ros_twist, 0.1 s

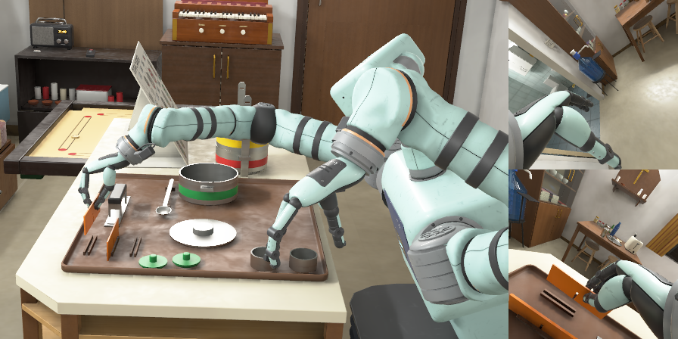R 753 -139 81, 13 26 -96, 99 -4 12, 0, tips 12 34 103, 20 44 105, 3 44 105. L 386 431 267, 0 0 -100, -87 -50 0, 81, tips 13 10 103, 18 -89 104, 3 -90 105. Base. Camera 480 1230 640, -3 -94 -33, -100 2 5

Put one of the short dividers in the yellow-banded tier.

right_twist: {linear: {x: -0.021, y: -0.219, z: 0.076}, angular: {x: 0.00, y: -0.01, z: -0.08}}
right_gripper: {position: 0.000}
right_thumb: {thumb_x: 0.000, thumb_y: 0.000, thumb_z: 0.000}
right_index: {index_x: 0.000, index_y: 0.000, index_z: 0.000}
right_middle: {middle_x: 0.000, middle_y: 0.000, middle_z: 0.000}
left_twist: {linear: {x: -0.001, y: -0.003, z: 0.001}, angular: {x: 0.00, y: 0.00, z: 0.00}}
left_gripper: {position: 0.081}
left_thumb: {thumb_x: 0.000, thumb_y: 0.000, thumb_z: 0.000}
left_index: {index_x: 0.000, index_y: 0.000, index_z: 0.000}
left_middle: {middle_x: 0.000, middle_y: 0.000, middle_z: 0.000}
cmd_vel: {linear: {x: 0.000, y: 0.000}, angular: {z: 0.00}}
